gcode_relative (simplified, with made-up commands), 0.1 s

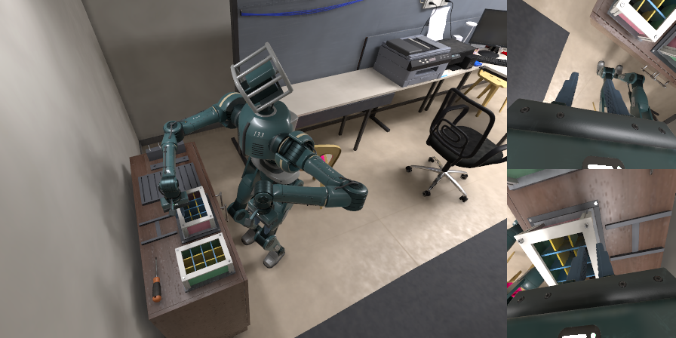R 530 -23 947, 0 0 -100, 94 -34 0, 17. L 349 330 1078, 0 0 -100, 0 -100 0, 44. Base. Camera 741 727 1975, -46 -52 -72, -75 67 -1

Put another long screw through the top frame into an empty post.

T1 G91 G1 X-7.3 Y-22.4 Z0.7 A0.1 B-0.2 C0.2 S20.1
